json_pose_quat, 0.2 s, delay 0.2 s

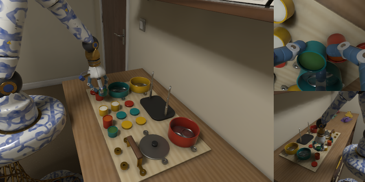R 418 113 97, 9 -5 -99, 4 100 -5, 40, tips 0 -31 146, 18 10 143, -26 19 146. Base. Camera 242 -639 589, 39 74 -54, 90 -44 5
{"arm": {"position": [0.418, 0.113, 0.097], "rotation": [0.047, 0.021, 0.998, -0.024], "gripper": 0.040, "thumb": [0.000, -0.031, 0.146], "index": [0.018, 0.010, 0.143], "middle": [-0.026, 0.019, 0.146]}, "base": [0.000, 0.000, 0.000]}

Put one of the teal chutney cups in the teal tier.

{"arm": {"position": [0.479, 0.139, 0.105], "rotation": [0.047, -0.126, 0.991, -0.019], "gripper": 0.025, "thumb": [0.000, -0.022, 0.144], "middle": [-0.018, 0.008, 0.143]}}
